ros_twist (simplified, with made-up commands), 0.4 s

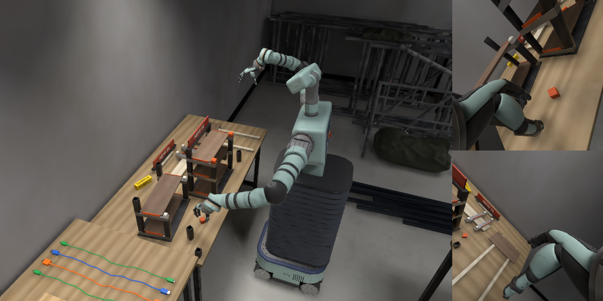R 467 -308 471, 0 0 -100, 100 0 0, 81, tips 13 -10 103, 18 89 104, 3 90 105. L 434 505 110, 0 1 -100, -91 41 0, 44, tips 12 -11 104, 18 -67 105, 3 -68 105. Base. Camera -44 1536 1336, 27 -76 -59, -94 -34 1

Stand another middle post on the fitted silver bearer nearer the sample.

right_twist: {linear: {x: 0.000, y: 0.000, z: 0.000}, angular: {x: 0.00, y: 0.00, z: 0.00}}
right_gripper: {position: 0.081}
right_thumb: {thumb_x: 0.000, thumb_y: 0.000, thumb_z: 0.000}
right_index: {index_x: 0.000, index_y: 0.000, index_z: 0.000}
right_middle: {middle_x: 0.000, middle_y: 0.000, middle_z: 0.000}
left_twist: {linear: {x: 0.057, y: 0.072, z: 0.009}, angular: {x: 0.00, y: 0.00, z: -0.02}}
left_gripper: {position: 0.044}
left_thumb: {thumb_x: 0.000, thumb_y: 0.000, thumb_z: 0.000}
left_index: {index_x: 0.000, index_y: 0.000, index_z: 0.000}
left_middle: {middle_x: 0.000, middle_y: 0.000, middle_z: 0.000}
cmd_vel: {linear: {x: 0.000, y: 0.000}, angular: {z: 0.000}}
